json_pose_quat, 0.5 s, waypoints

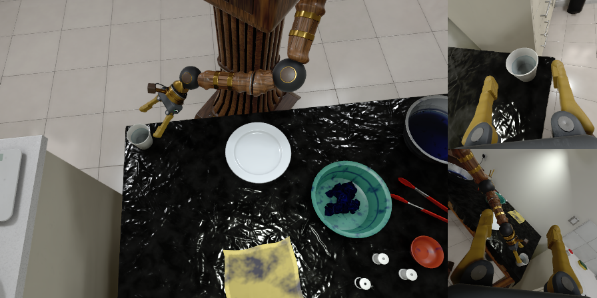R 335 -118 418, 32 94 -6, 89 -28 37, 100. L 594 3 106, 78 -32 -54, -38 -93 -1, 100. Camera 773 509 958, -27 -27 -93, -61 79 -5
{"right": {"position": [0.335, -0.118, 0.418], "rotation": [0.285, -0.503, -0.528, -0.622], "gripper": 0.100}, "left": {"position": [0.594, 0.003, 0.106], "rotation": [0.089, 0.861, -0.172, 0.471], "gripper": 0.100}}

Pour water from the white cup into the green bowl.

{"left": {"position": [0.612, -0.005, 0.078], "rotation": [0.092, 0.862, -0.170, 0.468]}}
